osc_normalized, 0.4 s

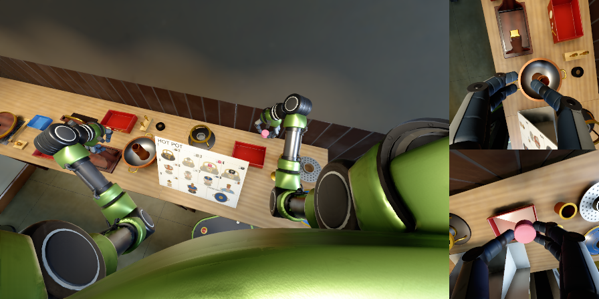R 479 -298 207, 0 0 -100, -60 -80 0, 29, tips 0 -24 145, 12 22 146, -12 22 146. L 539 410 270, 23 25 -94, 74 -68 0, 21, tips 0 19 145, 12 -18 147, -12 -18 147. Base. Camera 94 -13 907, 43 -10 -90, -22 -98 0

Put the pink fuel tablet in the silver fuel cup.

[0.306, 0.429, 0.256, -0.006, 0.002, 0.305, 0.78, 0.000, 0.000, 0.000, 0.000, 0.000, 0.000, 0.000, 0.000, 0.000, 0.000, 0.000, 0.000, 0.000, 0.000, 0.000, 0.67, 0.000, 0.000, 0.000, 0.000, 0.000, 0.000, 0.000, 0.000, 0.000, 0.000, 0.000, 0.000]
